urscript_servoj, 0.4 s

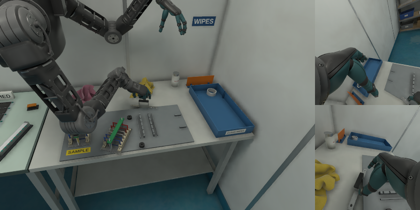R joints 15 9 -67 95 -23 -74 98, 420 81 895, 17 30 -94, 93 -35 5, 51, tips 15 2 125, 15 93 126, 6 43 74, -10 41 66. L joints 46 15 -18 104 49 -98 -1, 567 96 1271, 1 -15 -99, -74 66 -10, 96, tips 15 12 123, 21 -106 124, 4 -106 125, -13 -107 122. Torso joints 519. Base. Camera 285 -808 1568, 20 75 -63, 98 -21 5
servoj([0.2607, 0.1647, -1.1616, 1.6592, -0.4057, -1.2959, 1.7176]) # right
rq_move(119) # right
set_thumb([0.015, 0.002, 0.125]) # right
set_index([0.015, 0.093, 0.126]) # right
set_middle([0.006, 0.043, 0.074]) # right
set_ring([-0.010, 0.041, 0.066]) # right
servoj([0.8022, 0.2625, -0.3138, 1.8203, 0.8501, -1.7165, -0.0120]) # left
rq_move(0) # left
set_thumb([0.015, 0.012, 0.123]) # left
set_index([0.021, -0.106, 0.124]) # left
set_middle([0.004, -0.106, 0.125]) # left
set_ring([-0.013, -0.107, 0.122]) # left
set_torso([0.519])
set_base([0.000, 0.000, 0.0000])

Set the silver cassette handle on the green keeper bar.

servoj([0.2795, 0.1183, -1.1599, 1.5625, -0.4106, -1.2243, 1.7415]) # right
rq_move(118) # right
set_thumb([0.015, 0.001, 0.125]) # right
